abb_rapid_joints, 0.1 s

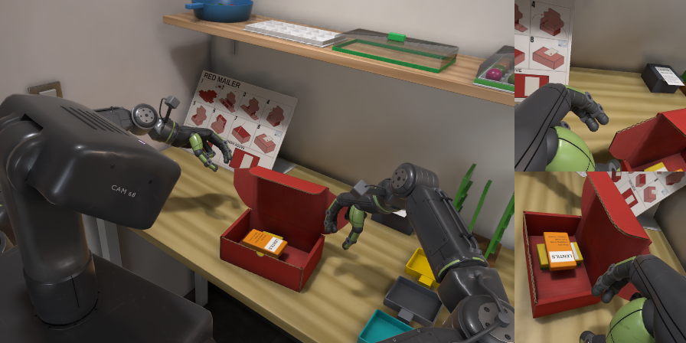R joints 92 44 -80 78 111 -68 -16, 559 -161 154, -16 15 -98, 63 78 1, 42, tips 15 18 124, 24 75 126, 7 75 126, -10 40 66, -22 39 59. L joints 104 51 -106 76 138 -35 17, 628 193 196, -2 -77 -64, -100 4 -2, 42, tips 15 -18 124, 23 -75 125, 6 -75 125, -9 -40 66, -21 -39 60. Torso joints 418. Base. Camera -166 -315 715, 77 39 -50, 48 -88 6
T_ROB_R: MoveAbsJ [91.6,43.7,-80.3,77.7,110.7,-67.6,-15.5], vmax, fine, tool0;
T_ROB_R: g_MoveTo 41.6;
T_ROB_R: Set_thumb [14.9,18.4,124.3];
T_ROB_R: Set_index [23.8,75.1,125.7];
T_ROB_R: Set_middle [6.7,75.0,125.5];
T_ROB_R: Set_ring [-10.0,40.0,65.8];
T_ROB_R: Set_little [-21.6,39.4,59.1];
T_ROB_L: MoveAbsJ [103.9,51.4,-106.5,76.4,137.6,-35.0,17.4], vmax, fine, tool0;
T_ROB_L: g_MoveTo 42.2;
T_ROB_L: Set_thumb [15.1,-18.1,124.0];
T_ROB_L: Set_index [23.5,-75.4,125.2];
T_ROB_L: Set_middle [6.3,-75.3,125.2];
T_ROB_L: Set_ring [-9.5,-40.4,65.8];
T_ROB_L: Set_little [-21.4,-38.7,59.6];
Set_torso [418.5];
Set_base [0.0,0.0,0.0];

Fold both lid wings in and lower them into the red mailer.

T_ROB_R: MoveAbsJ [92.4,47.7,-79.2,79.8,109.9,-65.1,-2.8], vmax, fine, tool0;
T_ROB_R: Set_thumb [14.8,18.7,124.3];
T_ROB_R: Set_middle [6.8,74.9,125.6];
T_ROB_R: Set_ring [-10.0,40.1,65.4];
T_ROB_R: Set_little [-21.0,39.5,58.6];
T_ROB_L: MoveAbsJ [100.8,50.6,-103.2,74.0,139.7,-33.9,18.7], vmax, fine, tool0;
T_ROB_L: g_MoveTo 42.6;
T_ROB_L: Set_index [23.6,-74.9,124.8];
T_ROB_L: Set_ring [-9.5,-40.4,65.6];
T_ROB_L: Set_little [-21.2,-38.6,59.7];
Set_torso [414.2];
Set_base [0.0,0.1,0.0];
